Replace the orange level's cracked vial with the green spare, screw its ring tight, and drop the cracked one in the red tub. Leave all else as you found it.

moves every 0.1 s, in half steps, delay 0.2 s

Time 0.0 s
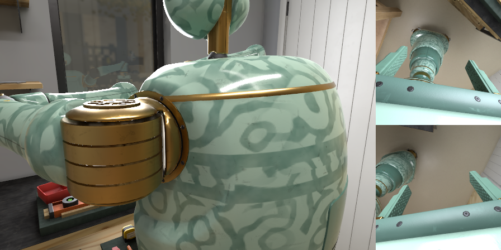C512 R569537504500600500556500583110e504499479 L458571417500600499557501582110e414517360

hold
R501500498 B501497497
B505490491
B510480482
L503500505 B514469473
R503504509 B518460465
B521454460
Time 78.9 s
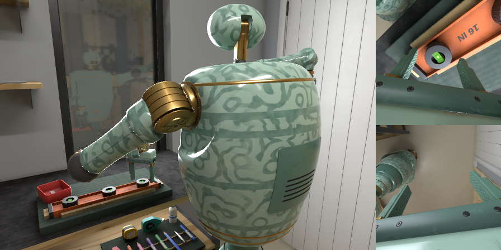C512 R638537540500600500582500557110e568499539 L456605483500600500404500530075e427562418

L508438488
L512436483
L512446483
L510464488500502500500
L506482494
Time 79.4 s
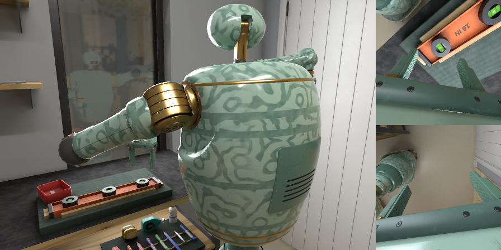C512 R638537540500600500582500557110e568499539 L457588481500600500404500530075e420549421

L501492496
hold
hold
hold
hold
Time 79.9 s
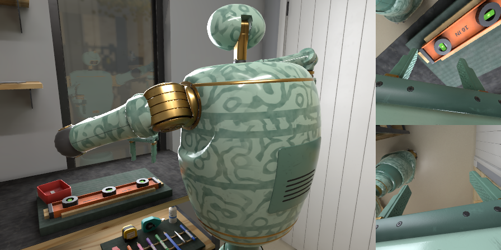C512 R638537540500600500582500557110e568499539 L459583479500600500405500530075e419545421

hold
hold
hold
hold
hold
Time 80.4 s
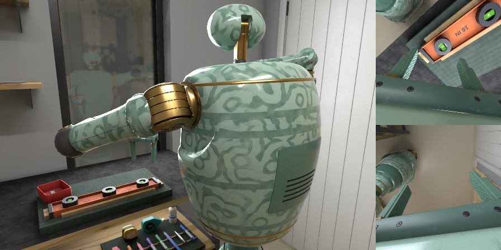C512 R638537540500600500582500557110e568499539 L459583479500600500405500530075e419545421

hold
hold
hold
hold
hold
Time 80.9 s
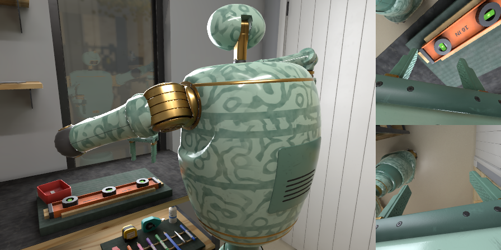C512 R638537540500600500582500557110e568499539 L459583479500600500405500530075e419545421

done
